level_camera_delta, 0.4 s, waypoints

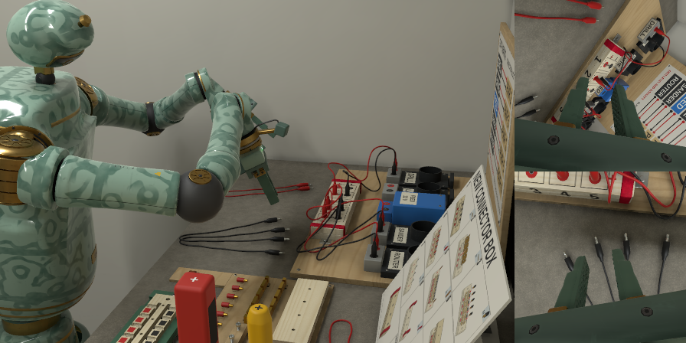R 16 533 1299, 39 92 0, 5 -2 -100, 28. L 6 476 1523, 75 65 -14, 66 -72 21, 28. Base. Camera 625, -1 34 94, 100 3 0

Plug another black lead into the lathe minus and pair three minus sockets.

R496481477499507470500 L493513491555529492500 B500500500
